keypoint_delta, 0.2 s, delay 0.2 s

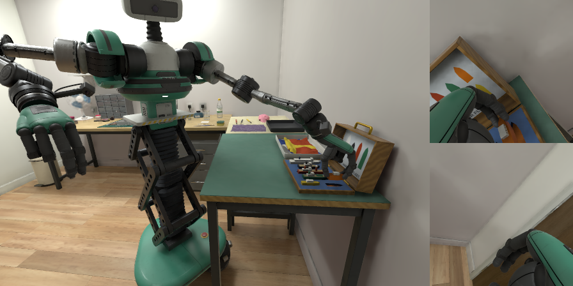R -275 146 332, 18 97 -17, 71 -25 -66, 21, tips 14 29 124, 24 65 125, 7 65 126, -10 40 66, -21 39 60. L 370 291 546, -1 100 1, -99 -1 14, 33, tips 15 -21 124, 24 -70 125, 6 -69 125, -10 -43 56, -22 -42 51. Base. Camera 347, -1 30 95, 100 4 0

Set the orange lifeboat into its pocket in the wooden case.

R500500500497501503503499497t500500500i500500500m500501499r500500500l501500500 L500504500515500498485499502t501485497i499509498m500508498r500500500l501501501 B500500500
